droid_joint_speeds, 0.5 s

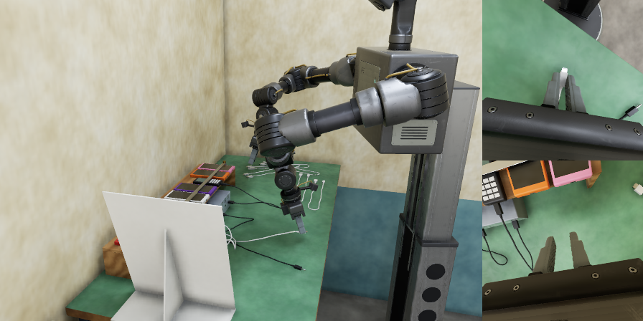R joints 71 58 -89 114 -72 -32 157, 483 -384 171, 30 -7 -95, -26 -97 0, 24. L joints 73 -6 -123 91 -56 0 11, 310 -10 48, -30 -3 -95, -8 100 0, 11. Torso joints 921. Base. Camera 485 1240 732, 3 -94 -33, -100 -3 0

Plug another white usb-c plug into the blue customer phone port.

[0.00, 0.00, 0.00, 0.00, 0.00, 0.00, 0.00, 0.78, 0.07, 0.02, 0.07, 0.12, -0.05, 0.01, 0.08, 1.00, 0.000, 0.000, 0.000, 0.000]
